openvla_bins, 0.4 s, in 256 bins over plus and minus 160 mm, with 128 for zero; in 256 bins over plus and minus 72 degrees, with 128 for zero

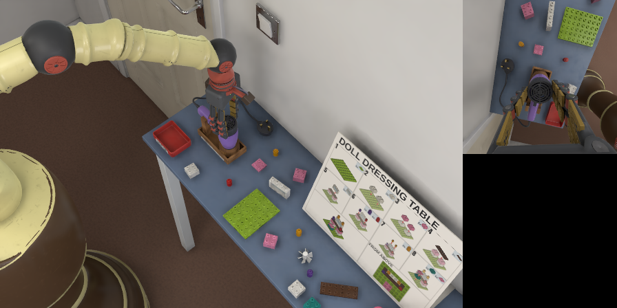R -12 -88 1766, 6 54 84, -55 72 -42, 56. Base. Camera 2392, -5 -53 -85

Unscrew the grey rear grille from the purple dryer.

128 128 128 128 126 126 132 128 128 128
